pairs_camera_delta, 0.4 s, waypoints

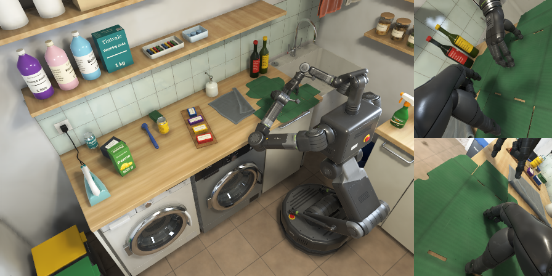R 603 -295 2158, 5 70 72, -82 44 -37, 96, tips 15 -10 123, 21 106 124, 4 106 125, -13 107 122, -28 104 102. L 466 -239 2017, -7 44 89, -16 88 -45, 68, tips 15 10 124, 15 -103 124, 6 -44 74, -10 -40 66, -21 -39 60. Base. Camera 1401, -8 -69 -72

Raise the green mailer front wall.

R: position x=+2 y=+7 z=+7 rotation rx=+0.2 ry=+1.0 rz=-1.0 thumb thumb_x=+0 thumb_y=+2 thumb_z=+0 middle middle_x=-1 middle_y=+2 middle_z=+2 | L: position x=+49 y=+22 z=-5 rotation rx=+2.6 ry=-9.2 rz=-14.6 grip=-26 thumb thumb_x=+0 thumb_y=-18 thumb_z=-6 index index_x=+0 index_y=+20 index_z=-11 middle middle_x=+0 middle_y=+0 middle_z=+0 ring ring_x=+0 ring_y=+0 ring_z=+0 little little_x=+0 little_y=+0 little_z=+0
